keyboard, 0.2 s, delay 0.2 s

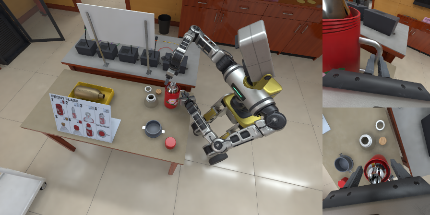R 68 816 748, -21 98 5, 38 3 92, 80. L 198 979 745, -17 34 92, 98 0 18, 12. Base. Camera 1089, 2 85 53, 100 -2 0

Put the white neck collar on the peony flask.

R> a28 f29 w21 k2 e8 l2 L> x12
